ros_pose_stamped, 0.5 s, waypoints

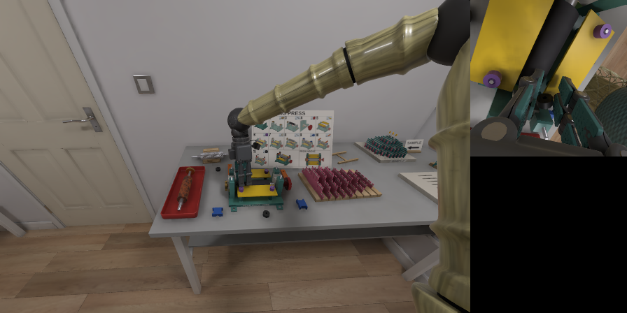R 606 -56 91, -30 -6 -95, -93 -21 30, 26. Base. Camera 139 -4 511, 83 -3 -55, -4 -100 0
pose: {position: {x: 0.6057, y: -0.0562, z: 0.0913}, orientation: {x: 0.770, y: -0.619, z: -0.096, w: 0.119}}
gripper: {position: 0.0265}
base: {forward: 0.0000, left: 0.0000, turn_left: 0.000}

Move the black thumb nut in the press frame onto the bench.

pose: {position: {x: 0.6079, y: -0.0566, z: 0.0986}, orientation: {x: 0.770, y: -0.619, z: -0.096, w: 0.119}}
gripper: {position: 0.0201}
